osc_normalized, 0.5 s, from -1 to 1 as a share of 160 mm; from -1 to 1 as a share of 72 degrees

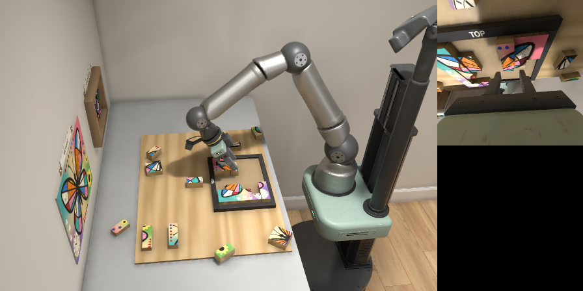R 428 26 66, -52 0 -86, 0 -100 0, 40. Base. Camera 597 1153 1066, -8 -77 -63, -100 10 1

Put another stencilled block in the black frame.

[-0.033, -0.645, 0.058, 0.001, -0.341, 0.003, 0.26, 0.000, 0.000, 0.000]
